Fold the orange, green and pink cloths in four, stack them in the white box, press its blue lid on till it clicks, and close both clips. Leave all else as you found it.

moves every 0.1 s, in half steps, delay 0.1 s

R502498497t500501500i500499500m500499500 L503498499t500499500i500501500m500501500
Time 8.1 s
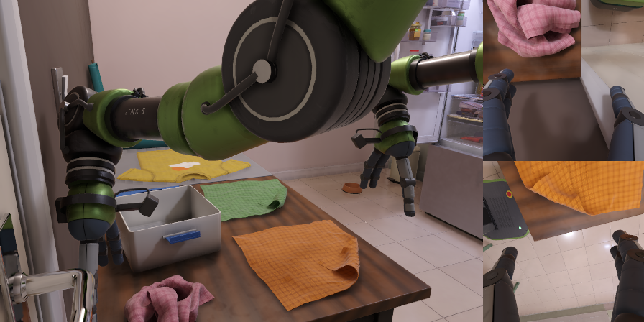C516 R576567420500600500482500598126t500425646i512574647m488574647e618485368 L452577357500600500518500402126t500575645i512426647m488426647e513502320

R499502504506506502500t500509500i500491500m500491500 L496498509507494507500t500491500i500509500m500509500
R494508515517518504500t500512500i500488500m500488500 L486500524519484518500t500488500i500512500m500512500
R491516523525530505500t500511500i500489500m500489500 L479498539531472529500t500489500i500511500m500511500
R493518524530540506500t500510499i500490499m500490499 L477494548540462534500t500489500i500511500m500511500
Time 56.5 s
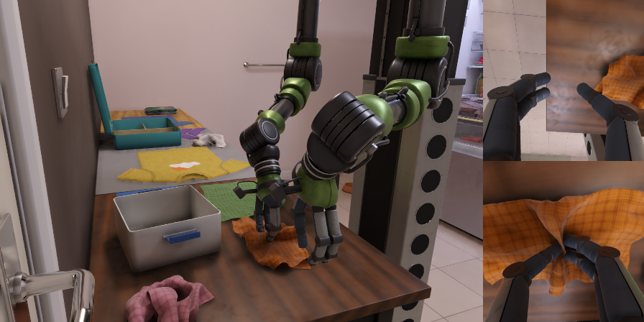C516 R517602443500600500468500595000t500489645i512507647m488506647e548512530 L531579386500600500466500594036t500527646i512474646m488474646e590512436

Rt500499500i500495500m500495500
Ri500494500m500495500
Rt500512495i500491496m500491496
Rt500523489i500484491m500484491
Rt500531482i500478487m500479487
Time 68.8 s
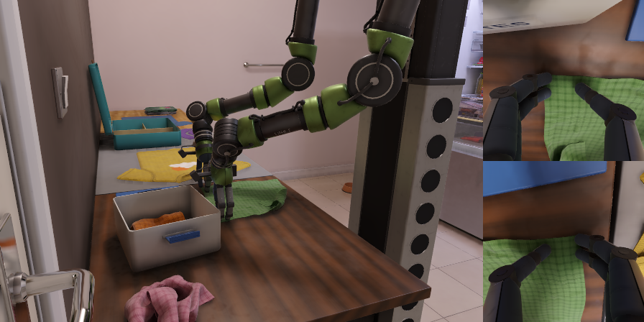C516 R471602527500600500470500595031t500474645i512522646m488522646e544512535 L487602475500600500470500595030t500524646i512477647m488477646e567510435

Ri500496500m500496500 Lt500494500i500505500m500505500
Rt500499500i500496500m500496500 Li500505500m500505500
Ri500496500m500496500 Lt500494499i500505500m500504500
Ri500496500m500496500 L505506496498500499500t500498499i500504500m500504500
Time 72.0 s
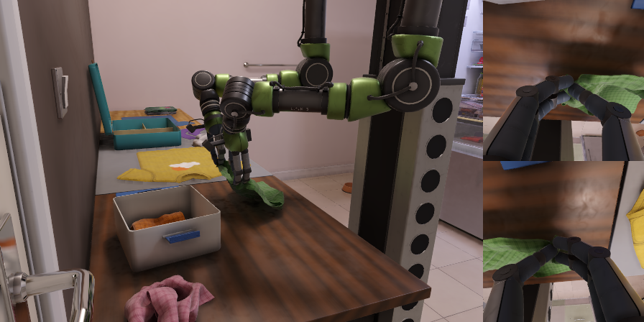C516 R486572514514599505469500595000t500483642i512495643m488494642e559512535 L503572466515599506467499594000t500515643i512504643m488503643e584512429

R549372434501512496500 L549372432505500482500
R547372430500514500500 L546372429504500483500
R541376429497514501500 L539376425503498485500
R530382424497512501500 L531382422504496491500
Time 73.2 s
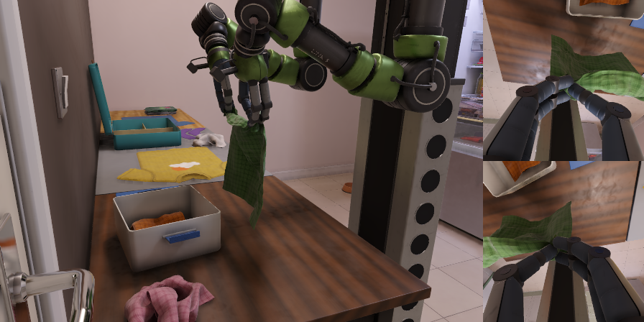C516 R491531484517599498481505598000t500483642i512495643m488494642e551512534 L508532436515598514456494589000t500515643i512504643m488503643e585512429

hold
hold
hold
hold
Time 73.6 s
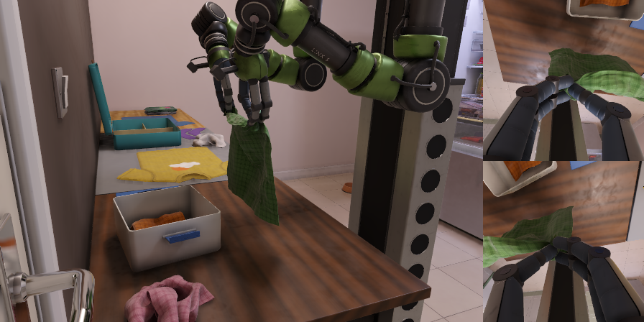C516 R491531484517599498481505598000t500483642i512495643m488494642e551512534 L508532435515598513456495589000t500515643i512504643m488503643e585512429

L502500501
hold
L502500504
hold
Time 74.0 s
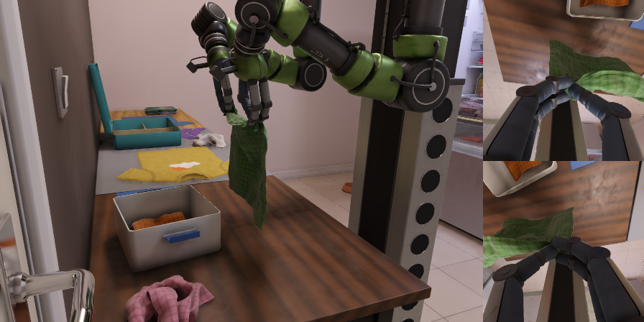C516 R491531484517599498481505598000t500483642i512495643m488494642e551512534 L508532435515598513456495589000t500515643i512504643m488503643e585512429

hold
hold
hold
hold
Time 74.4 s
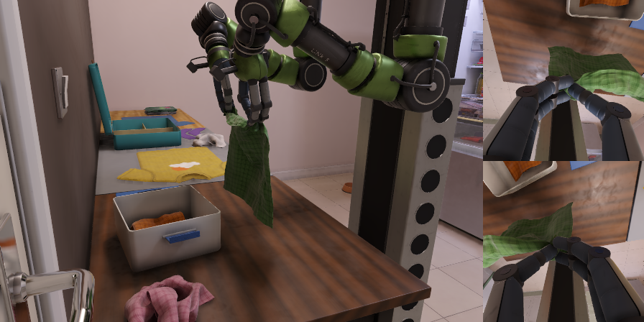C516 R491531484517599498481505598000t500483642i512495643m488494642e551512534 L508532436515598513456495589000t500515643i512504643m488503643e585512429

hold
hold
hold
hold
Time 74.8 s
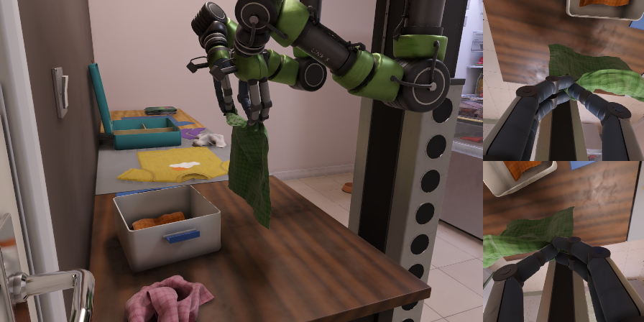C516 R491531484517599498481505598000t500483642i512495643m488494642e551512534 L508532436515598513456495589000t500515643i512504643m488503643e585512429

hold
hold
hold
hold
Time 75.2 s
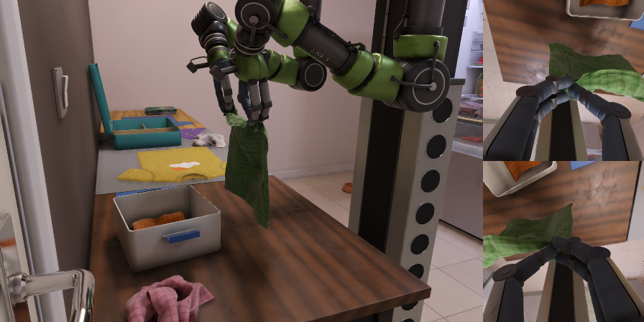C516 R491531484517599498481505598000t500483642i512495643m488494642e551512534 L508532436515598513456495589000t500515643i512504643m488503643e585512429

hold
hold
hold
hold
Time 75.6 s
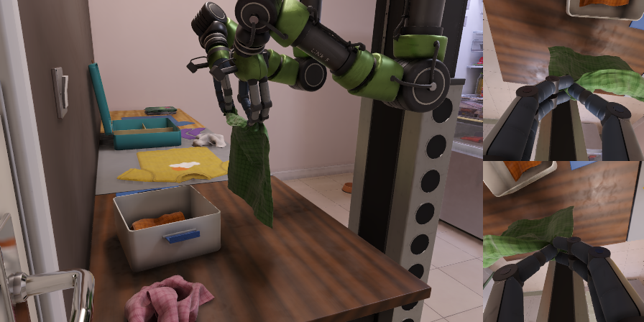C516 R491531484517599498481505598000t500483642i512495643m488494642e551512534 L508532436515598513456495589000t500515643i512504643m488503643e585512429

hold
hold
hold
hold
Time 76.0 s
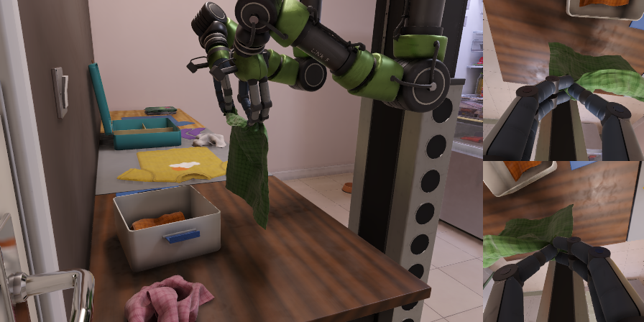C516 R491531484517599498481505598000t500483642i512495643m488494642e551512534 L508532436515598513456495589000t500515643i512504643m488503643e585512429

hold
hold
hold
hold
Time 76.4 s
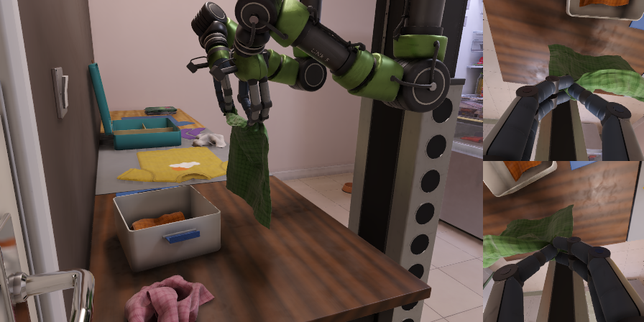C516 R491531484517599498481505598000t500483642i512495643m488494642e551512534 L508532436515598513456495589000t500515643i512504643m488503643e585512429

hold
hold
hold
R500522500503494499500 L500522500497504498500
R504546501505490496500 L504546501496510495500
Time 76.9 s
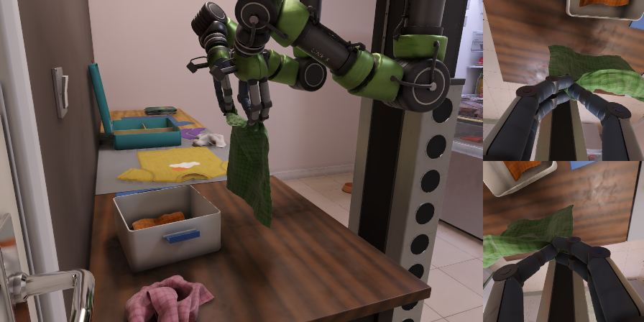C516 R491532484517599499480505598000t500483642i512495643m488494642e551512534 L508532436515598513456495590000t500515643i512504643m488503643e585512429

R522574507507486497500 L522574507495512494500
R545590516507488497500 L545590516496512495500
R568600524504490501500 L568598524496510499500
R582600529502490501500 L582600529496508502500
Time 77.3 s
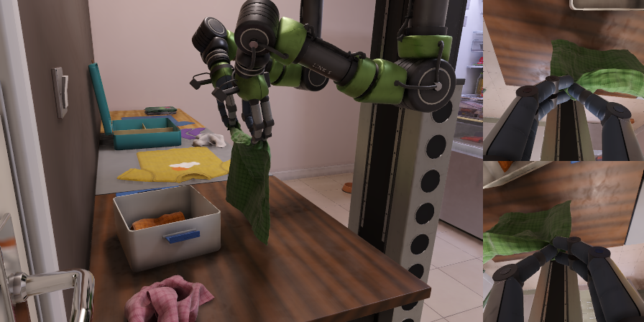C516 R495543485519598503474502597000t500483642i512495643m488494642e554512536 L512544437519598510461498592000t500515643i512504643m488503643e589512430

R588600531501492503500 L590600532497506505500
R588600531501492503500 L590600532498506503500
R590600532501492503500 L590600532497506505500
R591596533501492506500 L590596532497504505500
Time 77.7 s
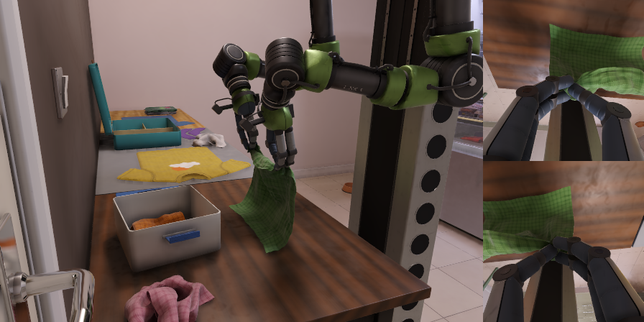C516 R510562491517598505469501595000t500483642i512495643m488494642e571509545 L527562442517598507465500594000t500515643i512504643m488503643e609509432

R601582537499494509500 L599582536496504509500
R610564541497498512500 L610564538495502514500
R616540543497500512500 L619540542495500514500
R616520543497500508500 L618520539
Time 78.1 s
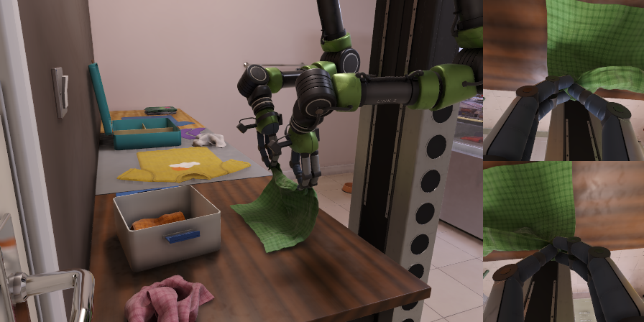C516 R527574497512599504467500594000t500483642i512495643m488494642e586502557 L544574449512599504467500594000t500515643i512504643m488503643e628502428

R599508536 L600508534
R575502529 L575502524
R542500516 L543500515
R519500508 L520500506
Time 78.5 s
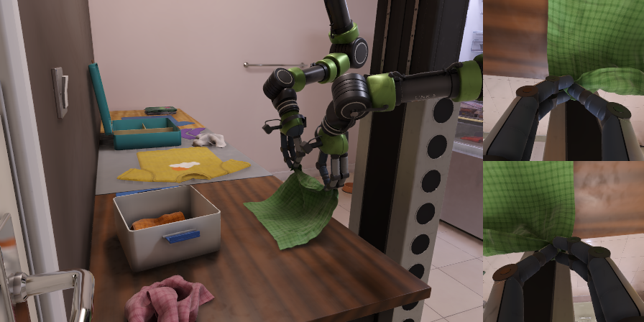C516 R541575502510599504467500594000t500483642i512495643m488494642e593494569 L558575453509599503466500594000t500515643i512504643m488503643e639494418

hold
hold
hold
hold
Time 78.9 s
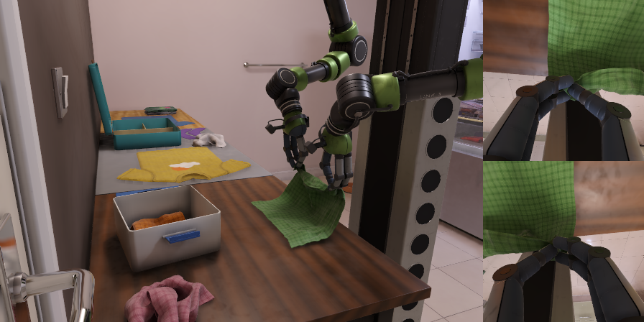C516 R542575502510599504467500594000t500483642i512495643m488494642e593494570 L559575453510599504466500594000t500515643i512504643m488503643e639494417

hold
hold
R498502499
hold
hold
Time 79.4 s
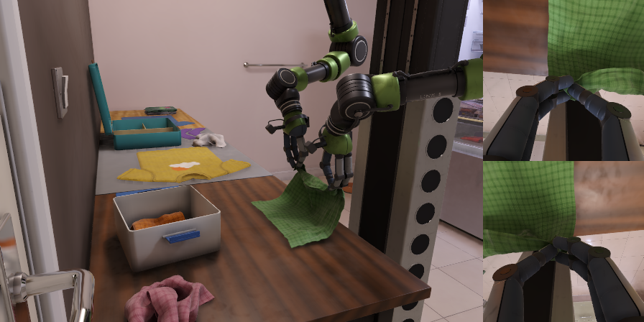C516 R542575502510599504467500594000t500483642i512495643m488494642e593494570 L559575453510599504466500594000t500515643i512504643m488503643e639494417

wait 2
R486510488498502506500 L482510488498504506500
R471522478497504512500 L464522475495504511500
R446540469493504517500 L438540467494504515500
R427554465493504517500 L421554463493504517500
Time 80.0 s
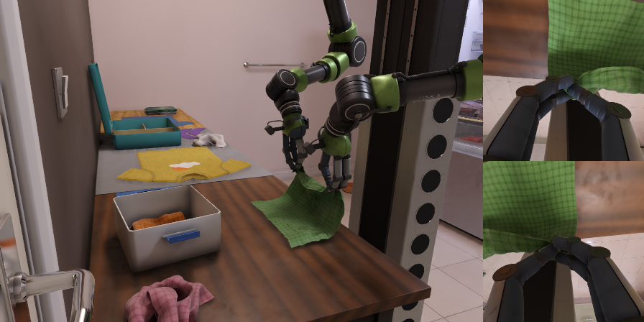C516 R539577500507600502468500595000t500483642i512495643m488494642e590496570 L555577451506600502468500595000t500515643i512504643m488503643e638496422

R413568465493502517500 L410568465493502517500
R410576468495500514500 L410578465495502514500
R415584472498500511500 L416584470496500509500
R425584476 L426584474
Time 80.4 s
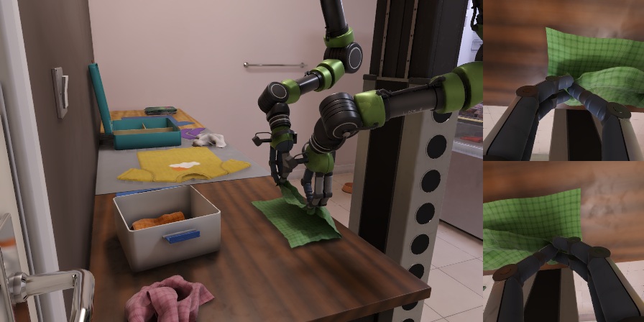C516 R526588494498600499469500595000t500483642i512495643m488494642e584502559 L541588446498600499469500595000t500515643i512504643m488503643e627502429

R443576481501500498500 L443576481501500498500
R462562489503500492500 L462562489502500494500
R480538494 L480538494503500492500
L492518497
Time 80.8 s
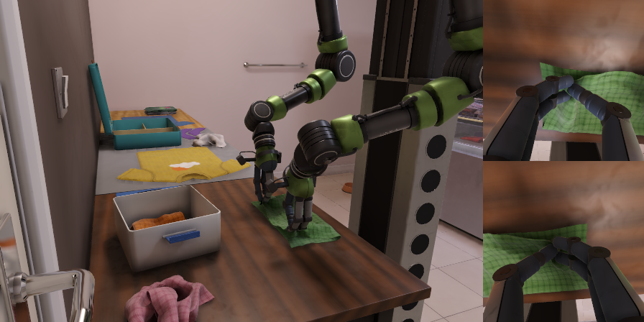C516 R517599492498600500469500595000t500483642i512495643m488494642e577506552 L533599443498600499469500595000t500515643i512504643m488503643e617506431

hold
hold
hold
hold
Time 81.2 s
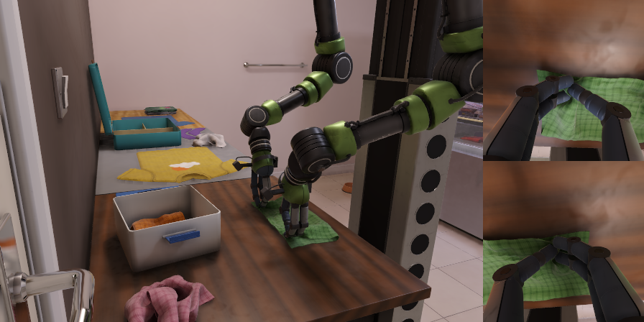C516 R516601491500600500469500595000t500483642i512495643m488495642e575507550 L532601442500600500469500595000t500515643i512504643m488503643e614507431

R499504504t500519492i500488493m500490494 L501502498t500479490i500512493m500512493
R498506506t500512497i500501499m500502500 L502504494t500488496i500499498m500499498
R495504514t500502502i500516503m500517504 L505504486t500499501i500484502m500485502
R494504520t500498503i500521503m500522504 L506502480t500504502i500483503m500481503
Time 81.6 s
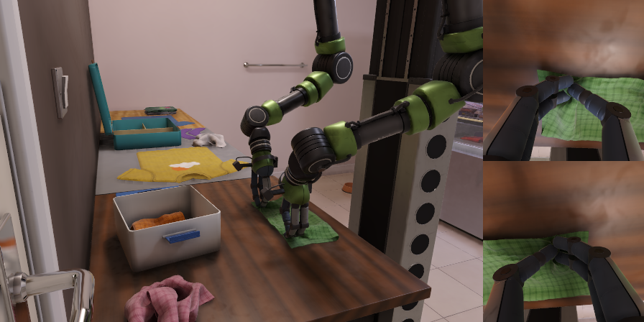C516 R516602492500600500469500595000t500484643i512497643m488497642e575507550 L532602442500600500469500595000t500513643i512502643m488501643e614507432

R492502526t500496503i500521503m500522504 L510502475t500506503i500480503m500481503
R493500529i500512502m500511502 L512500472t500506502i500489502m500489502
R493498529i500504501 L512498472t500503502i500495501m500496501
R492492526m500499500 L510492475t500501501
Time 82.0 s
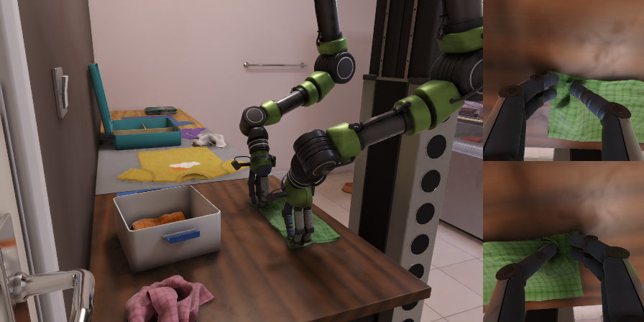C516 R514602496500600500469500595021t500480646i512518647m488518647e577507547 L533602438500600501469500595020t500520646i512483646m488482647e614507435

R494476520i500499500 L507478483m500501500
R495456514t500506499 L504462491t500494499
R489434517500498500500t500505499 L502448511t500494498
R478418529502496501500t500507499 L503440531t500493498
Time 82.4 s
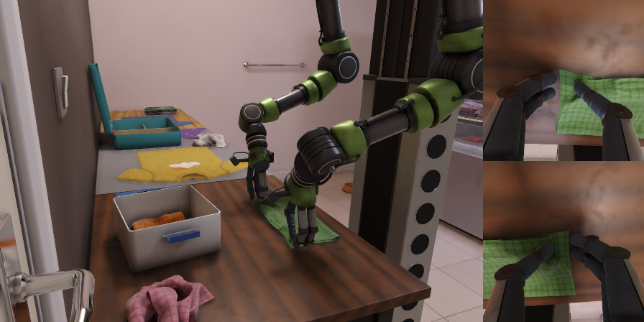C516 R513598499500600500469501595023t500477647i512517647m488517647e580506547 L534598436500600501469499595024t500524648i512483647m488482647e616506436

R456420555502490501500t500508498 L504446558t500492497
R436432577502486501500t500509497 L507458579t500491497
R419444595502482501500t500510497 L506474598t500490497
R412450602503482502500t500512496 L507486607t500488496
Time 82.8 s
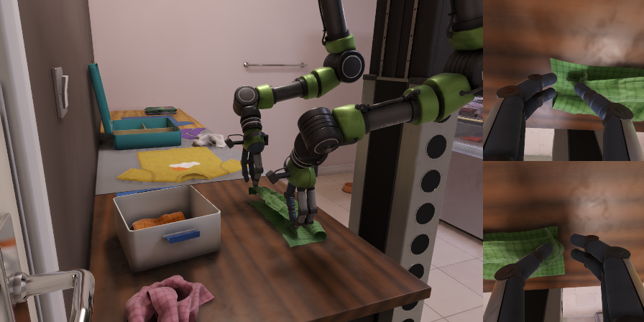C516 R507586507500600499463501593023t500477647i512517647m488517647e580507539 L534590445500600500469500595023t500523647i512483647m488483647e621505428

R417454598504482501500t500503499 L505494607t500497499
R425460589504484501500t500497501 L505496600t500502501
R441468573503486499500 L505498581t500504502
R456476555502490501500 L503498563t500503501
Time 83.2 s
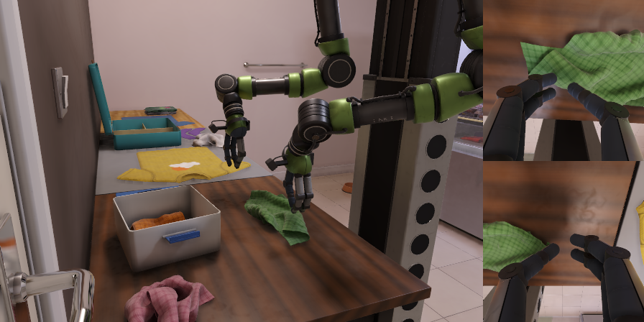C516 R493579522499600500455499589016t500484645i512517647m488517647e570510532 L535589461500600499469501595016t500516645i512483647m488483647e617506417

R475484534 L505498539
hold
hold
hold
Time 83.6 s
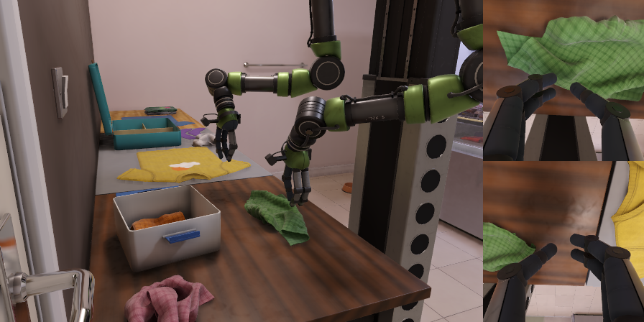C516 R489576528498600500452499588018t500482646i512517647m488517647e566511532 L536589468500600500469500595018t500518646i512483647m488483647e614506414

hold
L500500500
R509504494502492501500t500497500i500502500m500502500 L499500494t500508500i500492500m500492500
R525512485505478503500 L497500486t500509500i500491500m500491500
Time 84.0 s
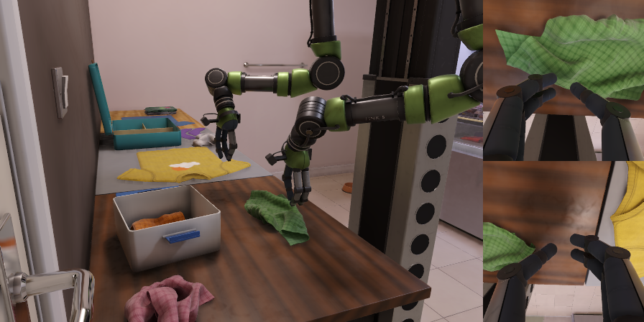C516 R489576527498600501451498587018t500482646i512518647m488517647e566511532 L536589467500600500469500595021t500519646i512481647m488481647e615506415

R547522474507460507500t500498500 L495500475
R564528463509446508500 L494500467500498500500
R574532458510436507500 L494500459m500499500
R578534456507430504500 L492498451500496500500
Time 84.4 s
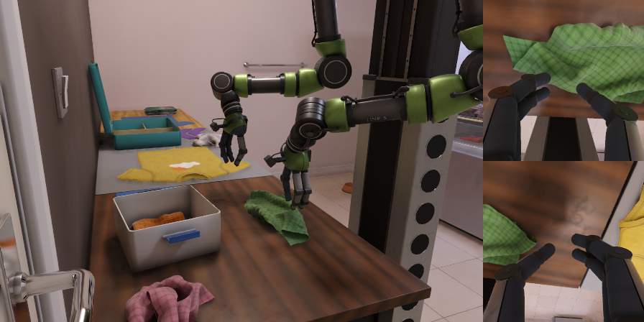C516 R497580522494600505430492571022t500480646i512519647m488519647e573509534 L534589463500600500468500595035t500527646i512474647m488474647e617506417

R578536456504428501500 L491498446
R578538456502426497500 L489500444499496502500
R570548461500432493500 L489500444
R556566468498444489500 L488500446500496500500
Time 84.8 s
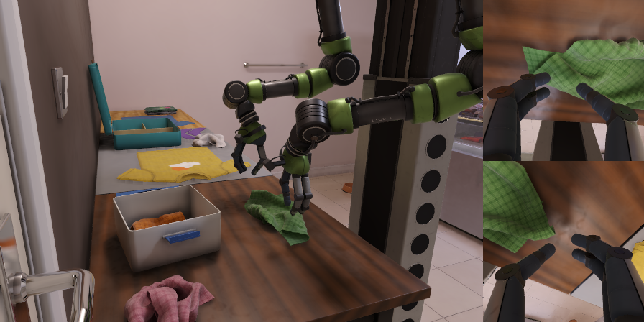C516 R509587515492600504408491538022t500480646i512519647m488519647e578508541 L533589454500600500466500594036t500527646i512474647m488474647e619505423

R539576478496460488500 L489500449
R521574487496476488500 L489500456
R508564496495488489500 L491500463497498501500
R501552498 L494500469
